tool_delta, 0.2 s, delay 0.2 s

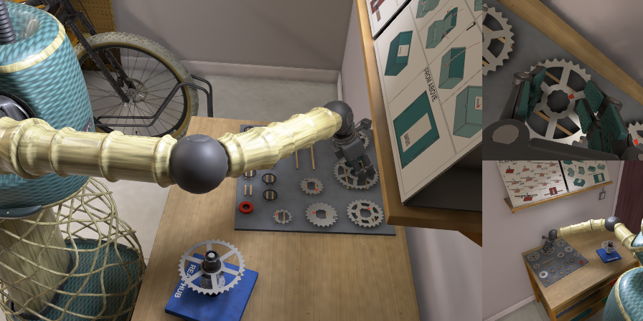R 362 1001 1079, 45 88 14, 30 -1 -95, 58. Camera 1044, 1 67 74, 100 -1 0

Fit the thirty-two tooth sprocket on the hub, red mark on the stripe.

R498500503501500500500
